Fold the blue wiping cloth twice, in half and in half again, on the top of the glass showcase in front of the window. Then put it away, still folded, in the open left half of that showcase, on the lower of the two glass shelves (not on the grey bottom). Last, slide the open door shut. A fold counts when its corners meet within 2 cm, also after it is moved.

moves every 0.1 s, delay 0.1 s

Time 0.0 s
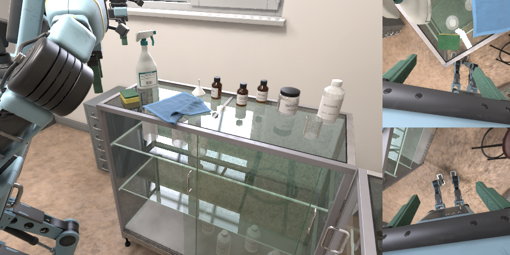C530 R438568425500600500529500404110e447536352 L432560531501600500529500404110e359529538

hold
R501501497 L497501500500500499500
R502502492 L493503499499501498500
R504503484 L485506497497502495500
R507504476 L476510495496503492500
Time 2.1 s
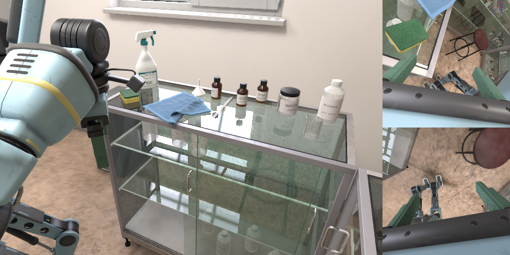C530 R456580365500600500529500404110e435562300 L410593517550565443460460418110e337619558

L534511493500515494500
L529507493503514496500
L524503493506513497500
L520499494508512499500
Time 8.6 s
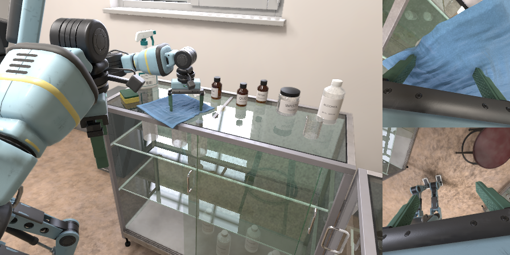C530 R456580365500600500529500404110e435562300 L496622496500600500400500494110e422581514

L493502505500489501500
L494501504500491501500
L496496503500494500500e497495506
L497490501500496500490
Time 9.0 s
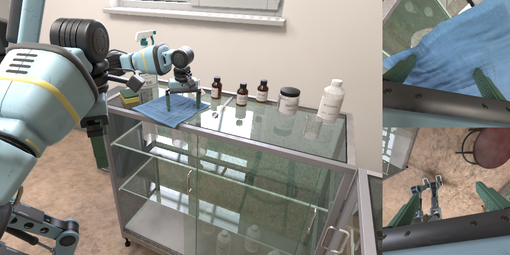C530 R456580365500600500529500404110e435562300 L494621498500600500402500481110e420580518

L495483498500496500490
L490480496500494500460
L483480493500490499460
L476484490501486499460
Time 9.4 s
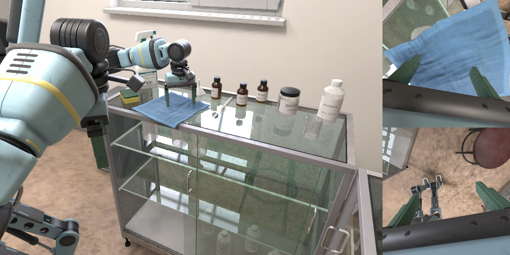C530 R456580365500600500529500404110e435562300 L489613496501600500404501471082e418577521

L472487489501484499464
L471489489500483498500e487494520
L471492491501483498500e483487519
L470497492501483499500e484486517
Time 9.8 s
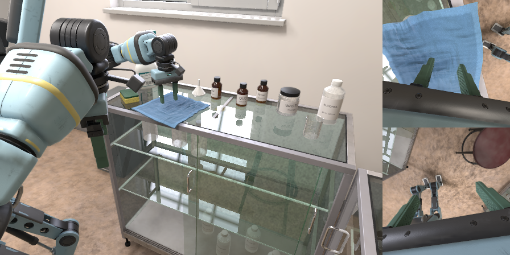C530 R456580365500600500529500404110e435562300 L477608491504600503415505448046e412574530

L470501494501483499500
L470504496501483498500
L472504497502484498500
L475504497502485499500
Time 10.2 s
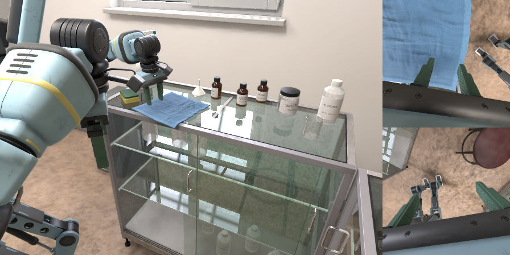C530 R456580365500600500529500404110e435562300 L464609489506600506431509428046e405572537

L481503497501489500500
L488502498500493500500
L495501500500497500500
hold
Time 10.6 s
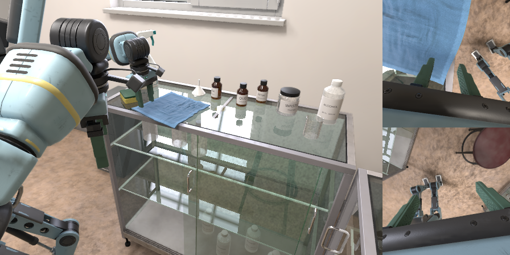C530 R456580365500600500529500404110e435562300 L458610488506599508440510421046e403573539

L500500500
hold
L500501500
L498505501500501500500
L496510502500502500500
L495515503500502500500
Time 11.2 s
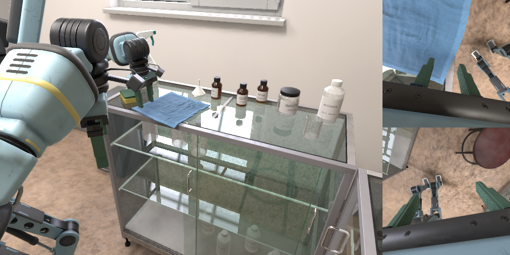C530 R456580365500600500529500404110e435562300 L457612489506599508439510421046e402574540

L495519503500503500500
L496520502
L498518501
L499513500e499502501
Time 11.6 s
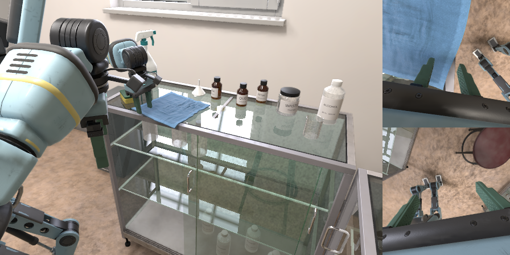C530 R456580365500600500529500404110e435562300 L456620490507599508437510423046e401578542

L500508500
hold
L500502500
hold
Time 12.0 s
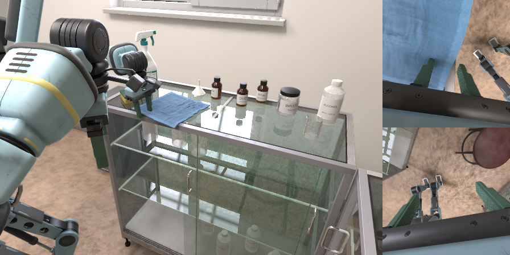C530 R456580365500600500529500404110e434561300 L455623490507599508437511423046e401578543

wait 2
L500501501500500500491
L501501502
L502500503500500500481
L505500507
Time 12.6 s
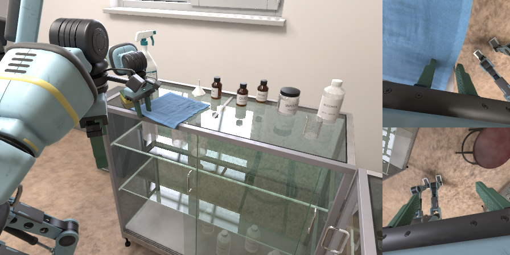C530 R456580364500600500529500404110e434561300 L455623488507599508436510424029e401578543

L510500513500500500490
L512500516500500500490
L515499518501499500490
L516499520502499500490
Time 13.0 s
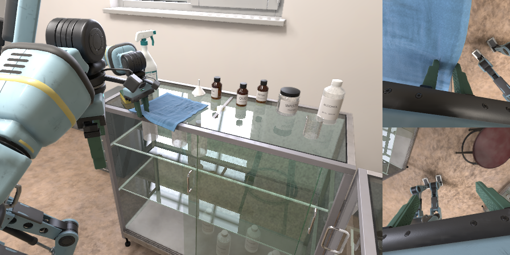C530 R455580364500600501529500404110e434561300 L454623488506600506436509424027e401579543

L517499521
hold
L504503504500500500500
hold
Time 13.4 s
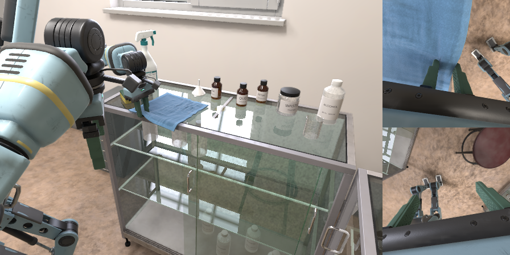C530 R455580364500600500529500404110e434561300 L454622488507600506437509423020e401579543

L506504506500501502490
L501504502500501502492
L499505499500500501495
hold
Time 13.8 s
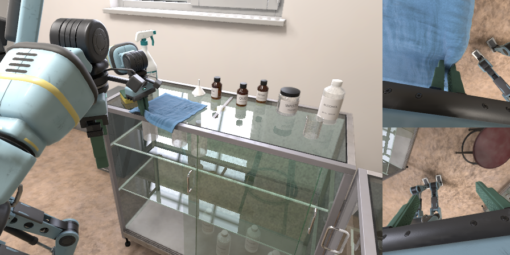C530 R456580364500600500529500404110e434561300 L455622489507600506437509423005e401579543

hold
hold
hold
L499505500500501501490
L498504499
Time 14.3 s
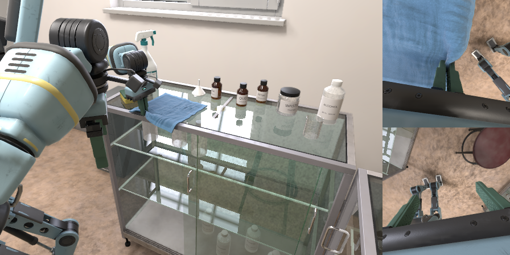C530 R456580365500600500529500404110e434561300 L456622489506600506437509423004e401579543

L496502498501500500500
L491498495503501499500
L489493493504501498500
L492486496502501499500
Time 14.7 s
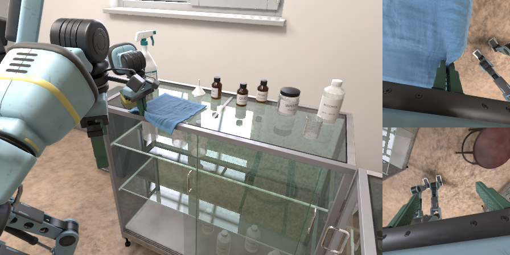C530 R456580365500600500529500404110e435561300 L453621488508599509436512424004e401577542

L498480502500500501500
L506477511499500502500
L512476516498500502500e496489501
L515477521499499501500e496489501
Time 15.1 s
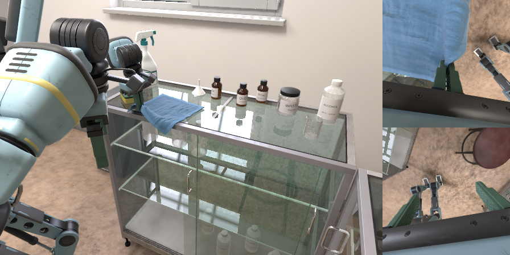C530 R456580365500600500529500404110e435561300 L453613490507599509436511424004e400573542

L517480523500498500500e495484500
L518484524e496484499
L519488526500499500500e499490498
L520494527500498500500e500497499
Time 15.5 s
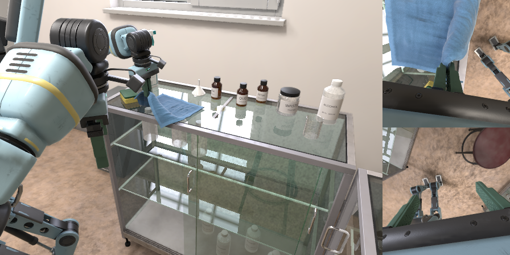C530 R456580365500600500529500404110e434561300 L461604500506600508437510423004e398568542

L519502526e502502499
L518511525501498499500e503507500
L517517523e502509501
L515521521500499500500e502510501
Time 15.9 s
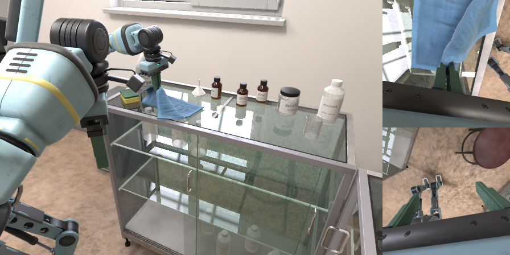C530 R456580365500600500529500404110e434561300 L469607512505600508439510421004e399570542

L512522517500499500500e502510501
L509518512
L505512507
L502505503
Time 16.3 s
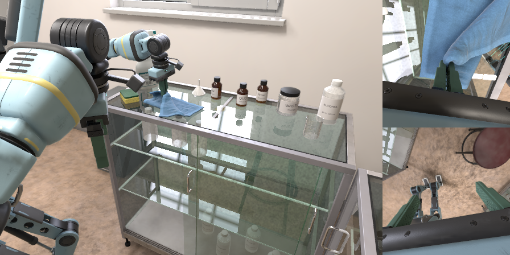C530 R456580365500600500529500404110e434561300 L474615518505600508440510421004e400574542

hold
L500500500
hold
L500501500
L502502503500499500500
L503503506500499500530
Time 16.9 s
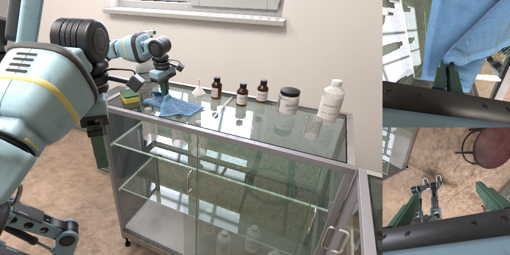C530 R456580365500600500529500404110e434561300 L474616519505599508440510421004e400574542

L505505509500499499500
L507506512500498499500
L507503511
L506499508
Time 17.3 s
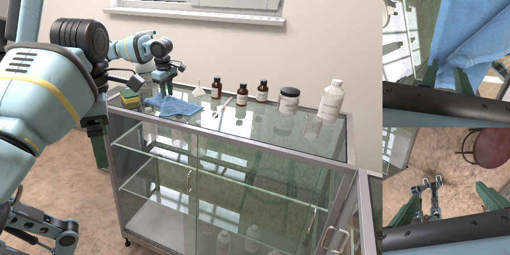C530 R456580365500600500529500404110e434561300 L477618523506599508442510419034e401575542

L504494505
L502488503500500500510
L501482496500501500500
L500479487500502500500
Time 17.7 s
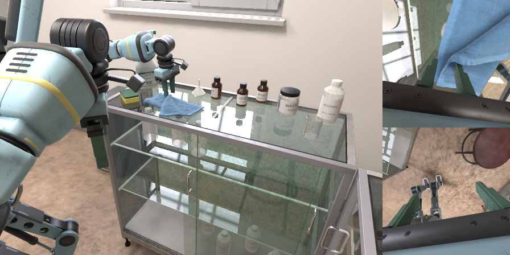C530 R456580365500600500529500404110e434561300 L478614525506599508442510419044e402573541

L500482473500505500500e506489491
L500487460500509500500e509489488
L499492452500510500500
L499495449500509500500
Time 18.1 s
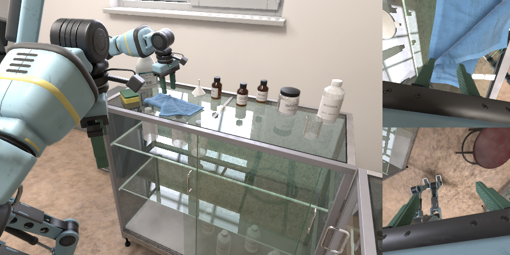C530 R456580365500600500529500404110e434561300 L478607512507599508434510425044e405569536

L497504451500508500500
L496507455500506500500
L497508467500504500500e508499489
L498506479
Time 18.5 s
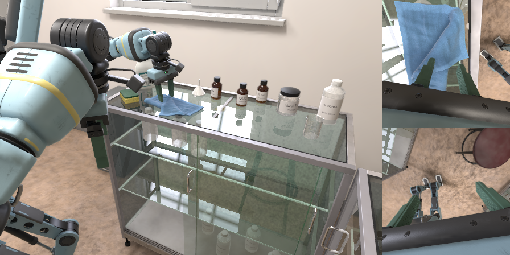C530 R456580365500600500529500404110e435561300 L477608491508599507427511433044e411569530

L499502490499501500500
hold
hold
hold
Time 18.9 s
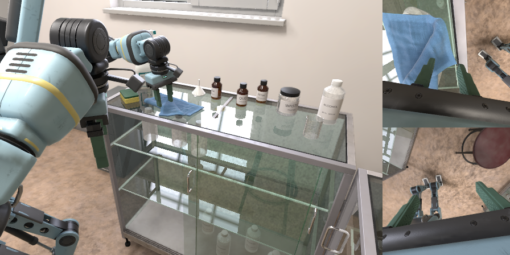C530 R456580365500600500529500404110e435561300 L477609487508599507426510434044e411569529

hold
L497505499
L493510499500501500500
L489517498
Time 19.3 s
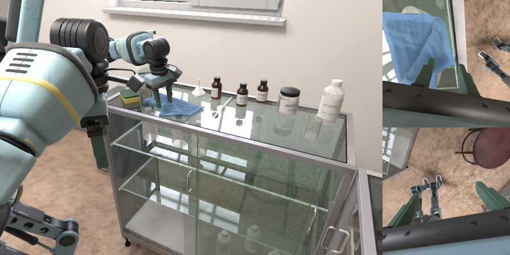C530 R456580365500600500529500404110e435561300 L475612487508599507425510434044e411570530

L487522497500501500500
L489523497
L494519498500501500496
L498512500
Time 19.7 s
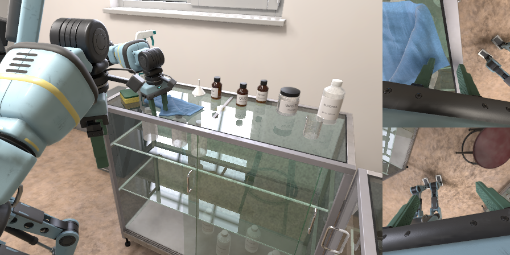C530 R456580365500600500529500404110e435561300 L471621486508599507424510435040e409575533

L501506502500500500486
L503502503
L505501504500500500485
L506501505
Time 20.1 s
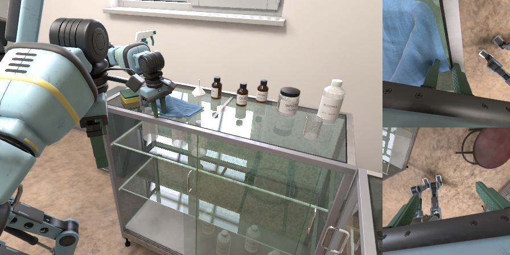C530 R456580365500600500529500404110e435561300 L472622487508599507424511435012e409576534

L506501504500500501494
L505501504500500501495
L504501503500500500500
L502501502
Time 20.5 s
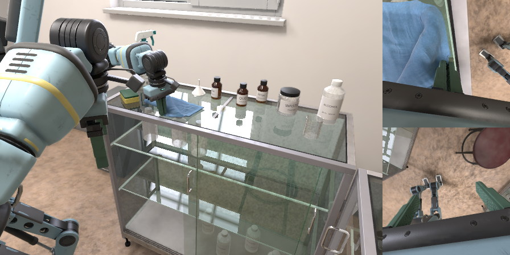C530 R456580365500600500529500404110e435561300 L474622489508599507424510435004e410576533

L501501501
hold
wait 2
L502496501
L504490502
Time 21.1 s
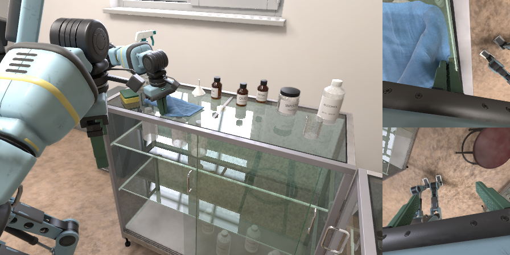C530 R456580365500600500529500404110e435561300 L475621489508599507424510435004e410576533

L508481504500501500500e501488495
L512475505500502500500
L518474507501505499500
L522477509501508498500
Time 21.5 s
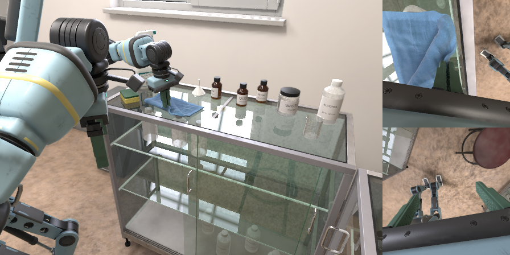C530 R456580365500600500529500404110e434561300 L480612491508599507422511438004e412571529

L526480511501511498500
L528486512501513498500
L529493513502515497500
L530500515502516497500
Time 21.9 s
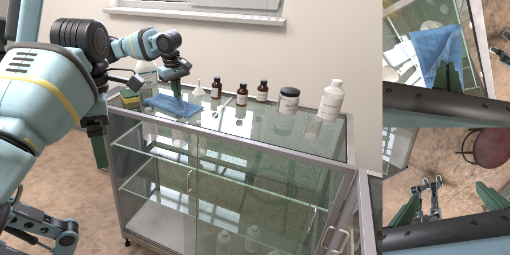C530 R456580365500600500529500404110e434561300 L492605497513599506412514455003e415569523

L529507514501517497500
L528513513501518498500
L526518510501517499500
L523519507500514499500
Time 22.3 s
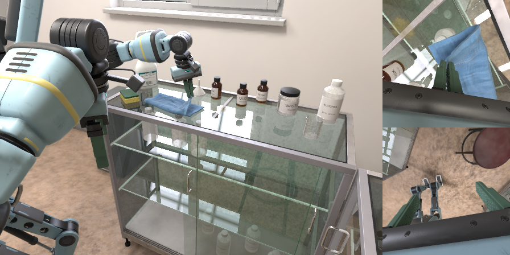C530 R456580365500600500529500404110e434561300 L504610502516599504404516479003e421572514

L517516505500508499500
L510510503500504499500
L505505501
hold
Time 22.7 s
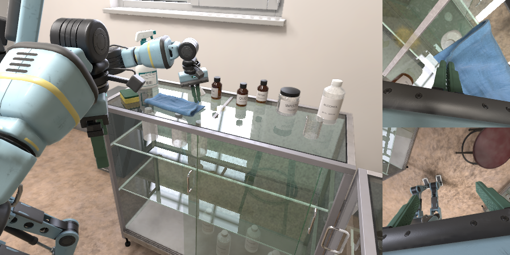C530 R456580365500600500529500404110e434561300 L509615504517599502402517487003e424575508

hold
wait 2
L502502502501499499500
L505504503501497498531
L507506504500496496500
